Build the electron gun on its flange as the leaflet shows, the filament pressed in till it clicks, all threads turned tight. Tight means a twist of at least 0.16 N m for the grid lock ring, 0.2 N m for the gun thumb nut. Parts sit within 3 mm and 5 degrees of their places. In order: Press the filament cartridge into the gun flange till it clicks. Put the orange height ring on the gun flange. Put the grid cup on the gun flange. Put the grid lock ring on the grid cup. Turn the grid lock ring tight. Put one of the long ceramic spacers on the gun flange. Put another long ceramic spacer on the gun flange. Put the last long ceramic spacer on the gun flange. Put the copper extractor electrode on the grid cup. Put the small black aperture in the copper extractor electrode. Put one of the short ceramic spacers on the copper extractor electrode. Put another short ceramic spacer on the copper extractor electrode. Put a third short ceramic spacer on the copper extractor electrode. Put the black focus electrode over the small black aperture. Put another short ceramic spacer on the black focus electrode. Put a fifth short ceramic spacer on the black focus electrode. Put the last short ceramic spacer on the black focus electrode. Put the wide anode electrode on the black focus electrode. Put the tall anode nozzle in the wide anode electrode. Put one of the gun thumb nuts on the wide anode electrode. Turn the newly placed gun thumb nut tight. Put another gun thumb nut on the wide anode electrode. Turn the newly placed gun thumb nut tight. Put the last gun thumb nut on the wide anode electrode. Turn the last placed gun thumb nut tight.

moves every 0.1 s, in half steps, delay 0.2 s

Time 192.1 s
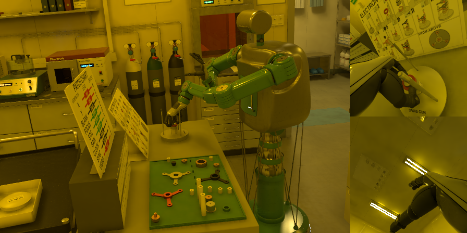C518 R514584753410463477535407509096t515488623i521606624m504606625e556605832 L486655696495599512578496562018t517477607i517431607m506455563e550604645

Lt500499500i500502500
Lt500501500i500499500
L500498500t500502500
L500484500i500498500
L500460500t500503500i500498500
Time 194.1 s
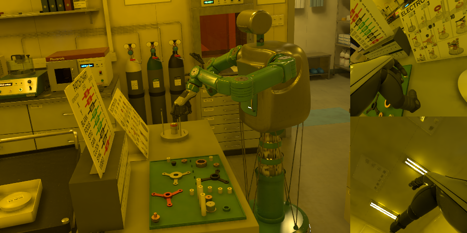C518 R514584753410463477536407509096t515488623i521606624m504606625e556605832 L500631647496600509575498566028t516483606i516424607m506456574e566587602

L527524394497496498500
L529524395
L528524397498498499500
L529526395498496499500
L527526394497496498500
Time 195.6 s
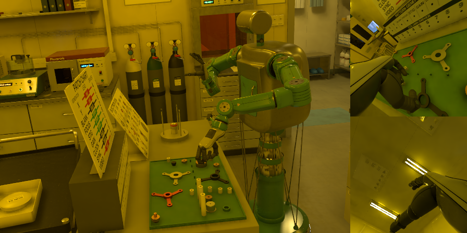C518 R514584753410463477535407509096t515488623i521606624m504606625e556605832 L522651563499600503569498572028t516483606i516424607m506456574e612588578

L528524397497496500500
L528524397
L525522403497496500500
L522522413
L515514438498498499500
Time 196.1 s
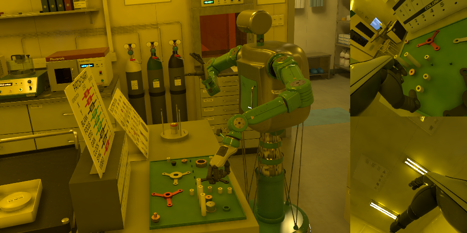C518 R514584753410463477535407509096t515488623i521606624m504606625e556605832 L530658533500600501566499575028t516483606i516424607m506456574e612590579

L510508462
L504504482497500500500
L502502494
hold
hold
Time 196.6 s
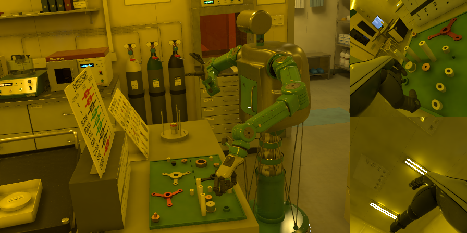C518 R514584753410463477535407509096t515488623i521606624m504606625e556605832 L532660526500600500566500575028t516483606i516424607m506456574e609592579

hold
hold
Le500512500
Le502520501
L500502500e500524503
Le502522504
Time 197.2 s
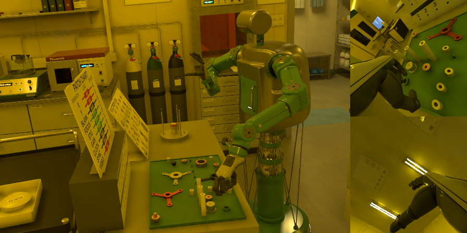C518 R514584753410463477535407509096t515488623i521606624m504606625e556605832 L532660526500600500566500575028t516483606i516424607m506456574e609594580

L500500500e502522504
Le502522504
Le501524506
Le499524507
Le499524507
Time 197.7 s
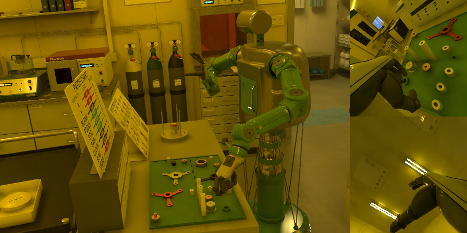C518 R514584753410463477535407509096t515488623i521606624m504606625e556605832 L532660526500600500566500575028t516483606i516424607m506456574e610600581

Le497526508
Le497524508
hold
hold
hold
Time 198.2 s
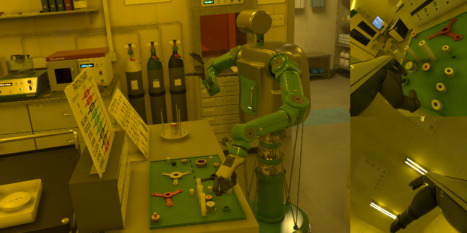C518 R514584753410463477535407509096t515488623i521606624m504606625e556605832 L532660526500600500566500575028t516483606i516424607m506456574e610605583

L502484504t500499500i500501500
L504468508500502500500t500498500i500502500
L509472517500514500500t500499500i500501500
L510484526500528500500
L512492530500536500500
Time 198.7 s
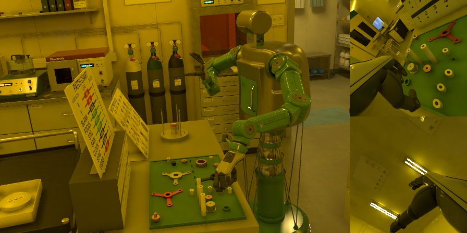C518 R514584753410463477536407509096t515488623i521606624m504606625e556605832 L534655528500600500571500570026t516481606i516425607m506456574e613603582

L514494531501538498500
L514496534501538498500
L514496534502538501500
L512496533502538501500
L514498531500538500500
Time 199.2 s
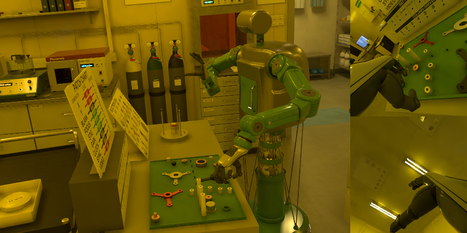C518 R514584753410463477536407509096t515488623i521606624m504606625e556605832 L537654537500600499591500542026t516481606i516425607m506456574e622598580

L514498534501538498500
L514496534503536500500
L515496532502536501500
L515496532500538500500
L514498534501538498500
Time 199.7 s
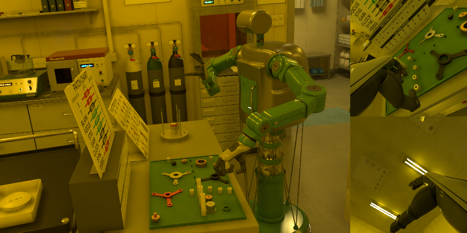C518 R514584753410463477535407509096t515488623i521606624m504606625e556605832 L541653546500600499600500508026t516481606i516425607m506456574e627594579

L512498533501538498500
L514498531500538500500
L515496532500538500500
L514496534501538498500
L512496533501538498500
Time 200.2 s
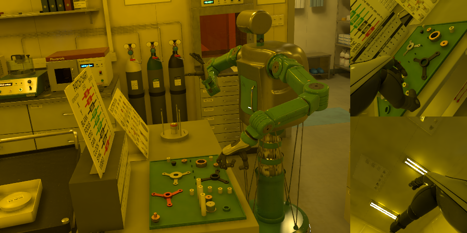C518 R514584753410463477535407509096t515488623i521606624m504606625e556605832 L544652554500600499597500476026t516481606i516425607m506456574e629593579

L512498533503536500500
L514498534502536501500
L515498532500538500500
L515496532500538500500
L514496534501538498500
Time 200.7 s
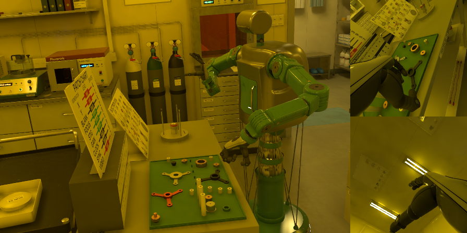C518 R514584753410463477535407509096t515488623i521606624m504606625e556605832 L548651563500600499583500445026t516481606i516425607m506456574e628594579

L514496534501538498500
L512498533501536498500
L514498534500536500500
L515498532500538500500
L515496532501538498500
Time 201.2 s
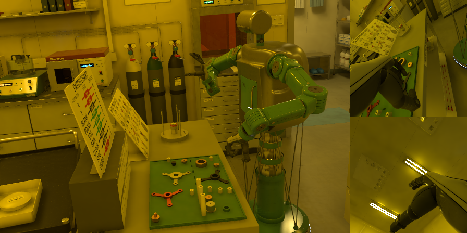C518 R514584753410463477535407509096t515488623i521606624m504606625e556605832 L551650572500600500559500420026t516481606i516425607m506456574e626596580

L512496533501538498500
L512498533500536500500
L515498532500536500500
L515496532501538498500
L512496533501538498500
